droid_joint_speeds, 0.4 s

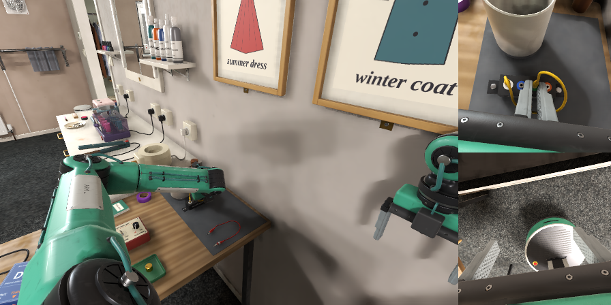R joints 111 3 -102 80 -68 84 -106, 570 98 267, 0 0 -100, 0 -100 0, 110. L joints 43 84 -64 93 41 -77 107, 481 749 42, 7 66 -75, 99 -10 0, 8. Torso joints 533. Camera 111 75 632, 55 70 -45, 79 -62 0

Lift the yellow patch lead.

[0.00, 0.00, 0.00, 0.00, 0.00, 0.00, 0.00, 0.00, 0.01, 0.01, 0.01, 0.01, 0.01, -0.01, -0.01, 0.80, 0.000]
